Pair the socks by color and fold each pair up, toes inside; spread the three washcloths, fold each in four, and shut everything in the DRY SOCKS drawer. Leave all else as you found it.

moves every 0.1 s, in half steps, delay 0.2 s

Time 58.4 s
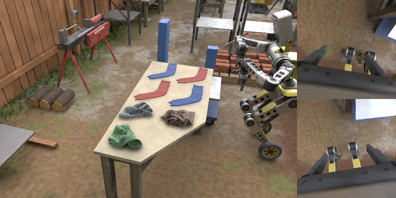C534 R709751739500600500516500599110e726706808 L693753667500600500515500599110e713707599

hold
R500496500 L500496500
R500482500e500482500 L500482500e500482500
R500466500e500466500 L500466500e500466500
R500452500e500456500 L500454500e500456500
R500448500e499454498 L500450500e500454500
R500450500e499452498 L500448500e498452501
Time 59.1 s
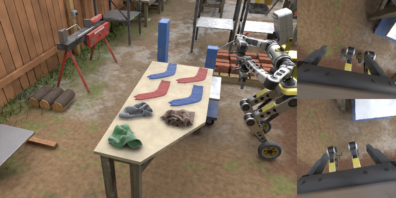C534 R709746739500600500516500599110e726702808 L692748667500600500515500599110e713703599

R500458500e500456500 L500456500e500458500
R500462500e500460500 L500462500e500462500
R500462500e500462500 L500464500e500462500
R500462500e500462500 L500462500e500462500
R500472500e500468500 L500470500e500466500
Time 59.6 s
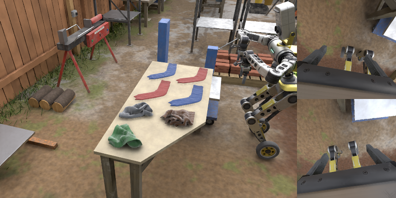C534 R709733739500600500516500599110e725690808 L692736667500600500515500599110e713691599

R500486500e500480500 L500486500e502476499
hold
hold
hold
hold
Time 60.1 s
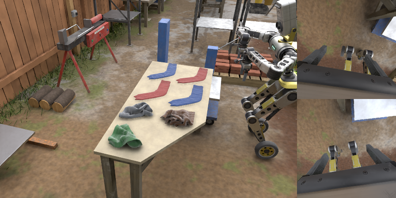C534 R709729739500600500516500599110e726684808 L692731667500600500515500599110e713684598

R499494506 L492488503502500506500
R499490510 L483478507502500513500
R499484517 L474466512503500522500
R500480522 L467458515504500528500
R501476523 L462454515505500530500
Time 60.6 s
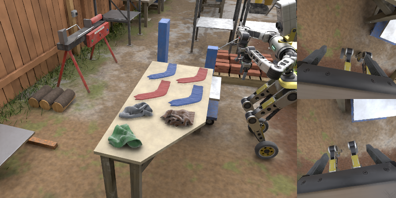C534 R709727740500600500516500599110e726683809 L690728668493600501515500599110e713683599

R499476524 L462452515505500530500
R499478524 L463452517505500530500
R499478524 L463452517505500533500
R501478523 L462452515505500533500
R499478524 L462450515505500530500
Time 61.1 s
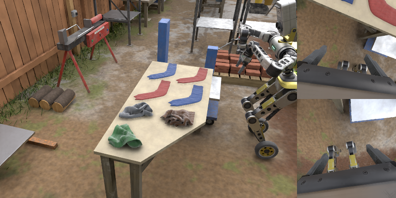C534 R709721747500600500516500599110e730681814 L680715672466594505515500599110e712679600

R499478524 L462450515505500530500
R498478523e519476514 L464452514505500530500
R499480517e518470512 L472460511504500524500
R502486513e514482510 L481472508502500518500
R500494507e508490505 L489486505
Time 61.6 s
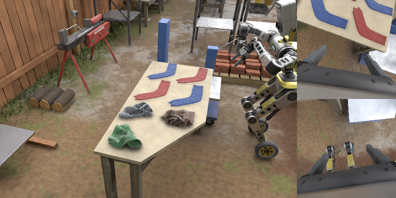C534 R708715753500600500516500599110e735678818 L670702676441580509515500599110e710676601

Re503494501 L497496502501500504500
hold
hold
hold
B501500504
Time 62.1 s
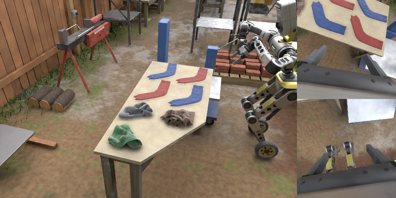C534 R708714754500600500516500599110e737675819 L669700677436576510515500599110e710675602

B503500510
B506500518
B508500525
B510500533
B512501540
L501500497 B514501546
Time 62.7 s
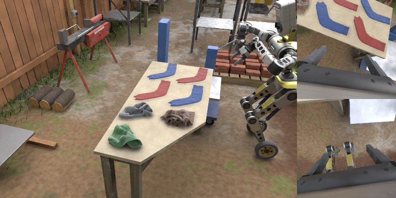C534 R704714751500600500511500599110e729675817 L668700672436576507511500599110e713675599

R499500498 B516501552
B517501558
B519501563
B521501567
B522501572
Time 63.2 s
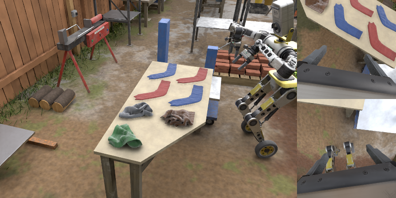C534 R689714736500600500493500600110e702675805 L668700651436576495493500600110e725675587

B523502576
B524502579
B524502581
R499500498 B525502583
L502500499 B525502584
